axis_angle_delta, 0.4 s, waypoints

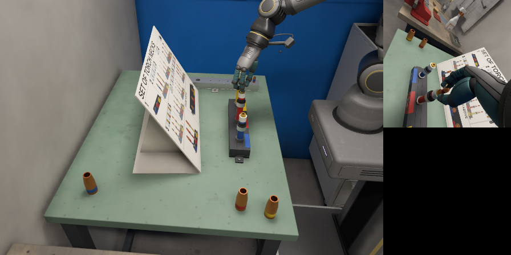R 420 1 171, 1 -1 -100, 64 77 0, 16, tips 12 25 104, 20 54 105, 5 54 105. Base. Camera 506 747 627, 7 -76 -64, -100 -9 0

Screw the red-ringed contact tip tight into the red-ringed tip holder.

position: 0.2 -0.2 0.0; rotation: 0.00 0.01 1.00 58.3; gripper: 1.7; thumb: 0.0 -0.1 0.0; index: -0.1 0.0 -0.1; middle: 0.0 0.0 0.0
base: 0.0 0.0 0.0
